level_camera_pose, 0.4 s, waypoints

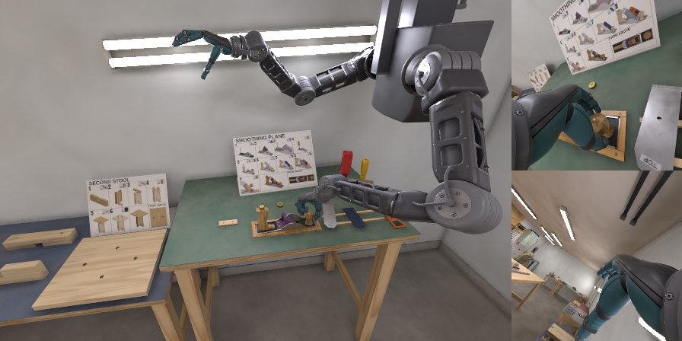R -204 29 801, -78 57 -27, -54 -82 -19, 96, tips 15 -12 123, 21 106 124, 4 106 125, -13 107 122. L 189 628 760, 3 100 0, 67 -2 -74, 46, tips 15 -17 125, 24 -77 125, 6 -77 126, -10 -40 66. Base. Camera 680, -3 47 88, 100 5 0
R449507450422557473446418481096t500500500i500500500m500500500r500500500 L547657440503600500567498426046t500500500i500500500m500500500r500500500 B500500500

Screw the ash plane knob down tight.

L547657440501600500600499504046i500499501 B501500500
